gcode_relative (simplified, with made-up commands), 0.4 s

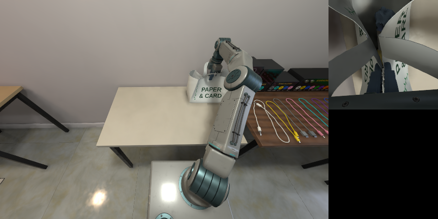R 702 -189 892, 0 0 -100, -100 -5 0, 4. Base. Head 0 50. Camera 1 150 1370, 64 0 -77, 0 -100 0

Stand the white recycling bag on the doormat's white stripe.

G91 G1 X-5.3 Y-0.7 Z46.5 A0.0 B0.1 C-1.2 S0.0
